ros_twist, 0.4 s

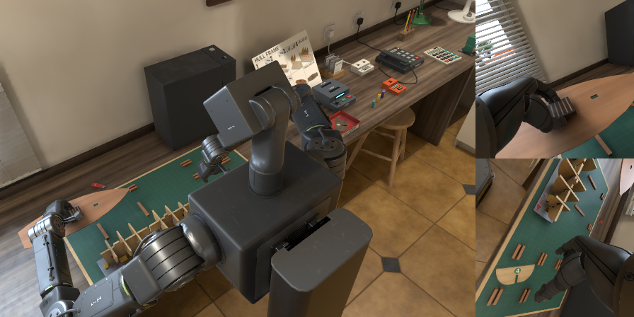R 483 -177 157, 15 -64 -76, 46 72 -52, 54, tips 13 -7 104, 13 84 106, 5 37 63, -8 34 55, -18 33 49. L 620 289 173, 26 -42 -87, -96 1 -29, 28, tips 11 -19 104, 19 -60 105, 5 -60 105, -8 -36 47, -18 -35 42. Base. Camera -317 370 1135, 57 -46 -68, -63 -78 0

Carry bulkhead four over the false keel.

right_twist: {linear: {x: 0.005, y: -0.044, z: -0.039}, angular: {x: -0.04, y: 0.61, z: 0.32}}
right_gripper: {position: 0.047}
right_thumb: {thumb_x: 0.000, thumb_y: 0.009, thumb_z: 0.002}
right_index: {index_x: 0.000, index_y: -0.010, index_z: 0.001}
right_middle: {middle_x: 0.000, middle_y: 0.000, middle_z: 0.000}
right_ring: {ring_x: 0.000, ring_y: 0.000, ring_z: 0.000}
right_little: {little_x: 0.000, little_y: 0.000, little_z: 0.000}
left_twist: {linear: {x: 0.000, y: 0.000, z: 0.000}, angular: {x: 0.00, y: 0.00, z: 0.00}}
left_gripper: {position: 0.014}
left_thumb: {thumb_x: 0.000, thumb_y: 0.000, thumb_z: 0.000}
left_index: {index_x: 0.000, index_y: 0.000, index_z: 0.000}
left_middle: {middle_x: 0.000, middle_y: 0.000, middle_z: 0.000}
left_ring: {ring_x: 0.000, ring_y: 0.000, ring_z: 0.000}
left_little: {little_x: 0.000, little_y: 0.000, little_z: 0.000}
cmd_vel: {linear: {x: 0.000, y: 0.000}, angular: {z: 0.000}}
